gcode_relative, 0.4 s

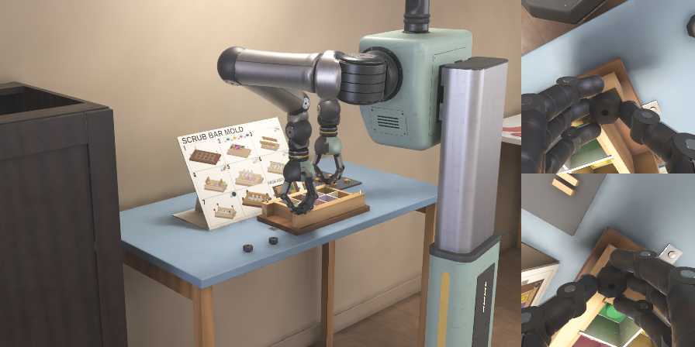R 488 -288 921, -1 1 -100, -90 -44 0, 21, tips 0 -18 144, 23 11 145, 0 22 147, -23 10 145. L 399 10 921, -1 -1 -100, 64 77 -1, 21, tips 0 18 144, 23 -12 145, 0 -21 147, -23 -12 145. Base. Camera -780 1721 1638, 59 -76 -28, -79 -61 -1

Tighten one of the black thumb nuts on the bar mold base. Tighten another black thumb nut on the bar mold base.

T1 G91 G1 X-0.1 Y-1.6 Z-0.3 A0.4 B0.0 C-48.6 S7.2
T1 M100 (thumb) 0.0 -1.9 0.7
T1 M100 (index) 0.0 1.2 0.1
T1 M100 (middle) 0.0 1.3 0.6
T1 M100 (ring) 0.0 1.2 0.1
T2 G91 G1 X0.0 Y-1.4 Z0.1 A-0.4 B0.3 C-47.3 S6.4
T2 M100 (thumb) 0.0 4.7 1.5
T2 M100 (index) 0.0 -1.4 0.0
T2 M100 (middle) 0.0 -3.0 0.7
T2 M100 (ring) 0.0 -1.6 -0.2
